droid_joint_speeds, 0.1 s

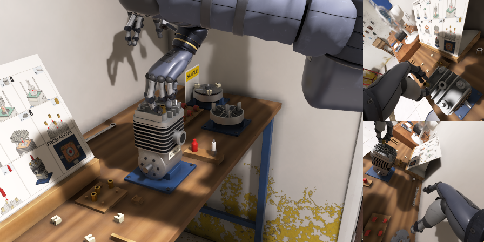R joints 108 56 -114 75 131 -60 -55, 600 -326 1093, 0 0 -100, 48 88 0, 96, tips 15 -12 123, 24 104 125, 7 106 125, -10 40 66, -21 39 59. L joints 100 3 -108 104 81 -105 156, 444 13 1018, 0 0 -100, -54 -84 0, 19, tips 15 -30 125, 24 -64 125, 6 -64 125, -10 -40 66, -21 -39 59. Torso joints 754. Base. Camera 176 841 1380, 24 -88 -42, -97 -25 -1

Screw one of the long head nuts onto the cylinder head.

[0.01, 0.00, 0.00, 0.01, -0.01, 0.01, 0.02, 0.00, 0.000, 0.000, 0.000, 0.000, 0.000, 0.000, 0.000, 0.000, 0.000, 0.000, 0.000, 0.000, 0.000, 0.000, 0.000, 0.00, 0.01, 0.00, 0.02, 0.00, 0.01, 0.00, 0.81, -0.001, -0.015, 0.000, -0.005, 0.019, 0.000, 0.000, 0.012, 0.000, 0.000, 0.000, 0.000, 0.000, 0.000, 0.000, 0.000, 0.000, 0.000, 0.00]
